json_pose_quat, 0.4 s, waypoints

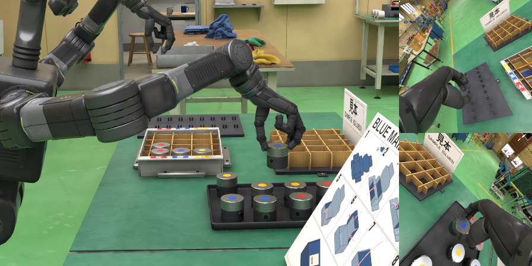R 626 -291 117, 3 -1 -100, 100 2 3, 41, tips 15 18 125, 24 74 125, 6 73 125, -10 43 56, -22 42 51. L 441 334 257, 0 0 -100, -100 1 0, 13, tips 15 -32 124, 23 -61 125, 6 -61 125, -10 -40 65, -21 -39 60. Base. Camera 233 -1532 486, 17 95 -26, 98 -18 -2
{"right": {"position": [0.626, -0.291, 0.117], "rotation": [0.014, 0.700, 0.714, 0.007], "gripper": 0.041, "thumb": [0.015, 0.018, 0.125], "index": [0.024, 0.074, 0.125], "middle": [0.006, 0.073, 0.125], "ring": [-0.010, 0.043, 0.056], "little": [-0.022, 0.042, 0.051]}, "left": {"position": [0.441, 0.334, 0.257], "rotation": [0.002, 0.703, -0.711, 0.000], "gripper": 0.013, "thumb": [0.015, -0.032, 0.124], "index": [0.023, -0.061, 0.125], "middle": [0.006, -0.061, 0.125], "ring": [-0.010, -0.040, 0.065], "little": [-0.021, -0.039, 0.060]}, "base": [0.000, 0.000, 0.000]}

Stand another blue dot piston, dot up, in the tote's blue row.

{"right": {"position": [0.573, -0.196, 0.118], "rotation": [0.009, 0.630, 0.777, 0.009], "gripper": 0.026, "thumb": [0.016, 0.028, 0.123], "index": [0.024, 0.067, 0.124], "middle": [0.006, 0.068, 0.123], "little": [-0.021, 0.041, 0.051]}, "left": {"position": [0.441, 0.334, 0.258], "thumb": [0.015, -0.033, 0.124], "ring": [-0.010, -0.040, 0.066], "little": [-0.021, -0.039, 0.059]}}
